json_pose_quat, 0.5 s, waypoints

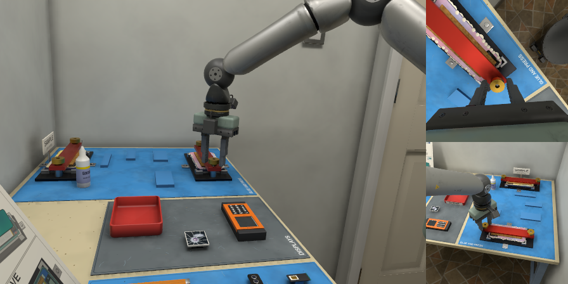R 535 -363 55, 0 0 -100, -79 61 0, 40. Base. Camera 729 413 299, -23 -94 -24, -97 22 6
{"arm": {"position": [0.535, -0.363, 0.055], "rotation": [0.001, 0.441, -0.898, 0.001], "gripper": 0.040}, "base": [0.000, 0.000, 0.000]}

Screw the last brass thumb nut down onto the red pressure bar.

{"arm": {"position": [0.534, -0.363, 0.054], "rotation": [0.001, 0.862, -0.507, 0.001]}}
